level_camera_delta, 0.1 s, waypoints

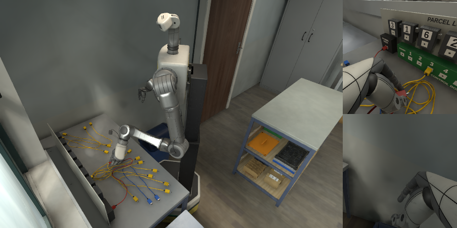R -217 1018 1522, -14 98 -10, -56 0 83, 17, tips 15 27 134, 17 74 135, 7 47 80, -11 43 71. L -331 1058 859, -51 86 2, -20 -14 97, 5, tips 16 -34 134, 17 -62 135, 7 -49 67, -11 -47 60. Base. Camera 1146, 3 61 79, 100 -4 0

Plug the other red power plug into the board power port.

R499500500500500500501t500500501i500500500m500500500r500500500 L508497458502480501495t504467486i506533483m500501501r500501500 B500500500
